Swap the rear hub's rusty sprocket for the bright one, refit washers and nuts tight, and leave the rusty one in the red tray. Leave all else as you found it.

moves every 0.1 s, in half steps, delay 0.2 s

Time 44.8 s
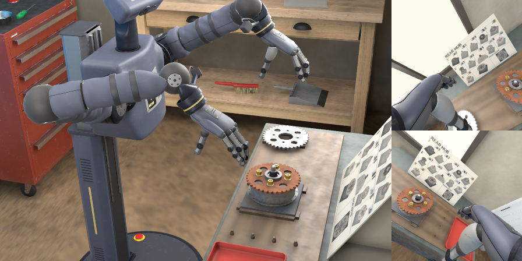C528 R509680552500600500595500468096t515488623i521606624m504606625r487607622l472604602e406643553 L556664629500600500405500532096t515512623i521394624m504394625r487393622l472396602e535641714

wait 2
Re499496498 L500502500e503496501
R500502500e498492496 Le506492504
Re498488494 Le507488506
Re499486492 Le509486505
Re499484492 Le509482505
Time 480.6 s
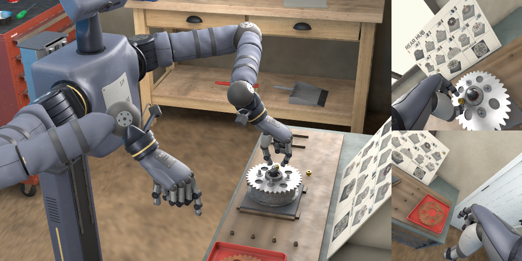C528 R484680502500600500591500458056t515499625i515595626m506544574r490540565l478539559e386649485 L549712593500600500403500523010t515471625i515435625m506457571r490461563l478460558e534651679

Lm500500502r500499501l501500501
Lm500500502r500499501
Lm500499502r500499501
hold
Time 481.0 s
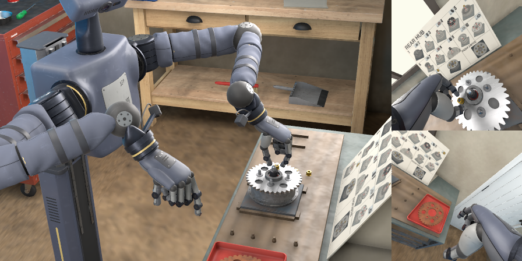C528 R484680502500600500591500458056t515499625i515595626m506544574r490540565l478539559e386649485 L549713594500600500403500523011t515471625i515435625m506456574r490460565l479460559e534651679

L500502500t500494500i500504501r500500501l500501500
L500508500
L500510500500502500500t500494500i500505500
L500506500t500494500i501507500
Lt500495500i501507500
Lt501493497i501508497
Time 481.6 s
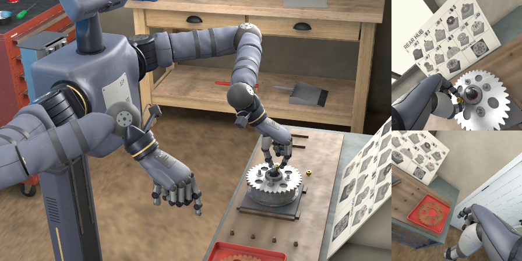C528 R484680502500600500591500458056t515499625i515595626m506544574r490540565l478539559e386649485 L549714593500600500403500524003t515465625i516440626m506456574r490460566l479461559e534652679

L501502502500508500500t502480491i503521490m500500497r500500497l500499498
L501502502500522500500t504469484i506532482l501500497
L500500500500536500500t504467483i507533482m500500497r500500497l501499497e495494528
L500498500500552500500m500500497r500500497l501499497
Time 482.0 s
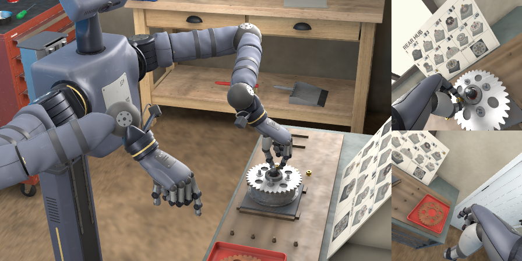C528 R484680502500600500591500458056t515499625i515595626m506544574r490540565l478539559e386649485 L549715594500600500405500531000t515464624i516442625m506456572r490460564l479461558e534652681

L500498500500560500500m500500497r500500497
L500498500498562501500m500500497r500500497l500500498
L500498500498556501500m500500497r500500497l500500498
L500498500500544500500e493492520
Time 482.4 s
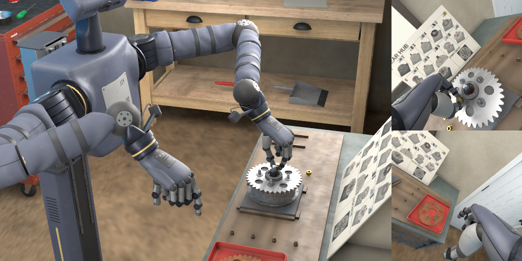C528 R484680502500600500591500458056t515499625i515595626m506544574r490540565l478539559e386648485 L549715594500600500426500567000t515463624i516442625m506456569r490460561l479460555e532652690

L500498500500528500500m500500497r500499497l500499498
hold
Lm500500497l500499498
hold
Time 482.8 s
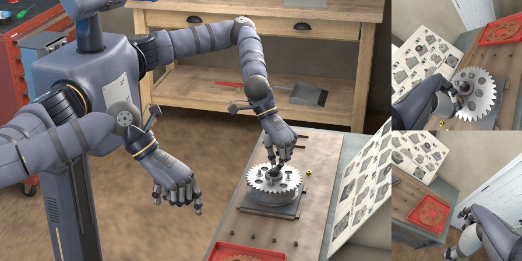C528 R484680502500600500591500458056t515499625i515595626m506544574r490540565l478539559e386648485 L549715594500600500443500582000t515463624i516442625m506456566r490460558l479459553e531651693

Lm500499498r499499499l500499499
L500494500t502482493i503517493m500500499r500499500
L500488500t499500500i500501500m500500501r500500501l500500501
L500486500t500502500i500499500r500501501
Lt500502500i500498500
